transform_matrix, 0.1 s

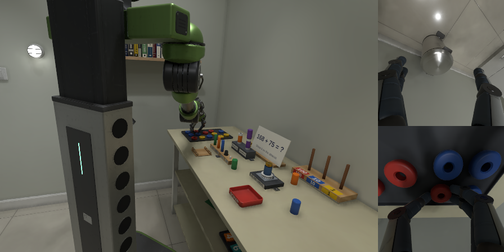R 769 54 803, 8 25 -97, -86 50 6, 34, tips 0 -26 145, 12 25 146, -12 24 146. L 442 585 643, -15 25 -96, -95 23 21, 126, tips 0 75 145, 12 -74 147, -12 -74 147. Base. Camera -537 -591 1292, 84 46 -30, 49 -87 5
right matrix: -0.498 -0.863 0.079 0.769 -0.829 0.501 0.248 0.054 -0.254 0.058 -0.965 0.803; gripper: 0.034; thumb: 0.000 -0.026 0.145; index: 0.012 0.025 0.146; middle: -0.012 0.024 0.146
left matrix: -0.274 -0.950 -0.151 0.442 -0.939 0.231 0.254 0.585 -0.207 0.212 -0.955 0.643; gripper: 0.126; thumb: 0.000 0.075 0.145; index: 0.012 -0.074 0.147; middle: -0.012 -0.074 0.147
base: 0.000 0.000 0.000

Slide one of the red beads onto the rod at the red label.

right matrix: -0.497 -0.864 0.085 0.769 -0.828 0.501 0.252 0.054 -0.261 0.055 -0.964 0.805; gripper: 0.019; thumb: 0.000 -0.018 0.143; index: 0.012 0.017 0.145; middle: -0.012 0.016 0.145
left matrix: -0.274 -0.950 -0.151 0.442 -0.939 0.231 0.255 0.585 -0.207 0.212 -0.955 0.642
